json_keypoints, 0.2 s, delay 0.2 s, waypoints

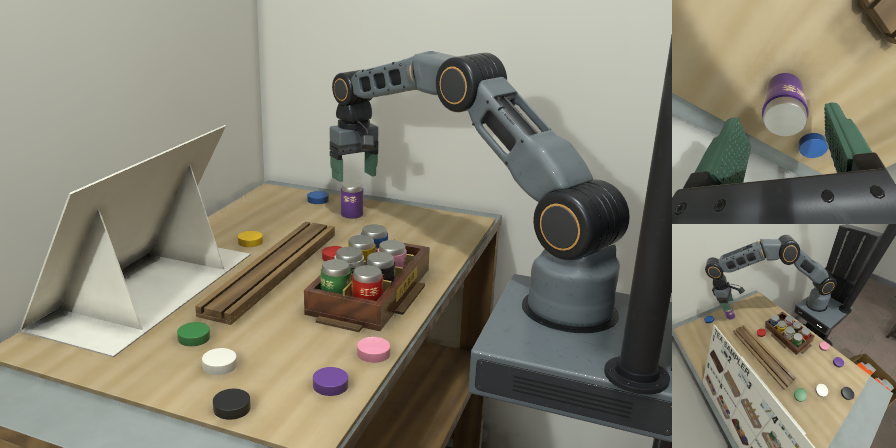R 578 -275 916, -1 1 -100, 64 77 0, 71. Base. Camera -54 1205 1444, 39 -84 -38, -91 -41 0
{"arm": {"points": [579.3, -276.0, 1036.0, 549.1, -310.2, 916.2, 607.0, -240.5, 916.0]}, "base": [0.0, 0.0, 0.000]}

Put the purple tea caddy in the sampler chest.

{"arm": {"points": [577.6, -276.9, 1002.0, 547.3, -311.0, 882.2, 605.1, -241.4, 881.9]}, "base": [0.2, 0.0, -0.001]}
